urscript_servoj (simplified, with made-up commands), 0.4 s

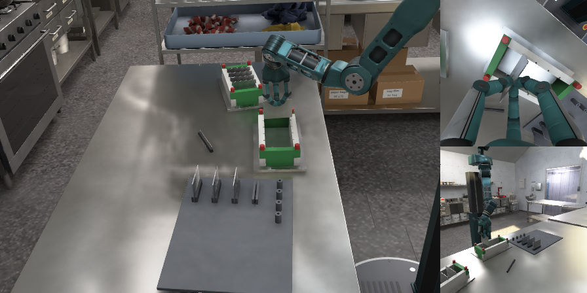R joints 27 23 83 -38 -86 -124, 453 -275 148, -4 -5 -100, -4 100 -5, 0, tips 0 -10 152, 6 3 151, -6 3 152. Torso joints 830. Base. Camera 490 1200 953, 9 -83 -55, -100 -7 -6
servoj([0.4707, 0.4026, 1.4569, -0.6582, -1.4924, -2.1674])
rq_move(255)
set_thumb([0.000, -0.010, 0.152])
set_index([0.006, 0.003, 0.151])
set_middle([-0.006, 0.003, 0.152])
set_torso([0.830])
set_base([0.000, 0.000, 0.0000])

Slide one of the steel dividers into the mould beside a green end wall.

servoj([0.4757, 0.3914, 1.4662, -0.6528, -1.4796, -2.1510])
set_thumb([0.000, 0.002, 0.145])
set_index([-0.009, -0.005, 0.142])
set_middle([0.009, -0.005, 0.141])
set_base([0.000, 0.000, -0.0001])
